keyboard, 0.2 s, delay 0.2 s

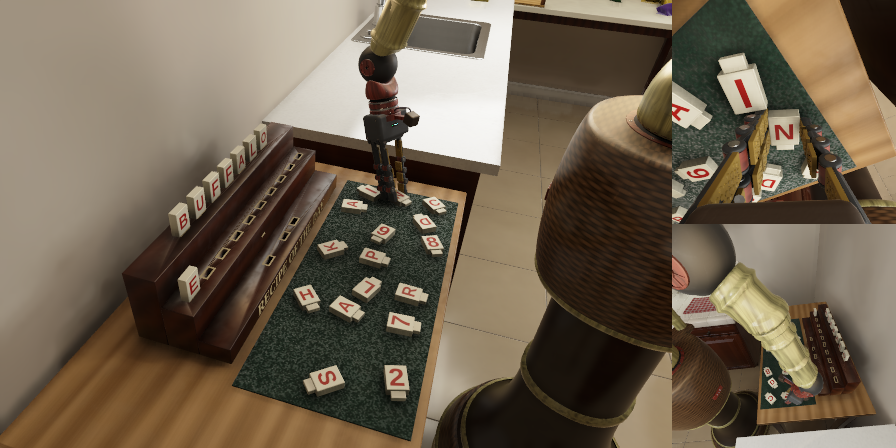R 168 615 971, 22 94 -25, 75 0 66, 33. Camera 645, 3 60 80, 100 -5 0

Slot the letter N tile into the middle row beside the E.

> a13 r21 s17 i3 q3 j4 x10
